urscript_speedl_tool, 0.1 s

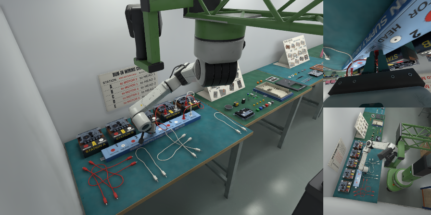R -109 760 926, 11 79 60, -98 0 18, 12. Base. Camera 812, -3 53 85, 100 5 0

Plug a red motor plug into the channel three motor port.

speedl(in_tool([0.000, 0.000, 0.000, 0.00, 0.00, 0.00]), a=5)
rq_move(184)
set_base([0.000, 0.000, 0.00])
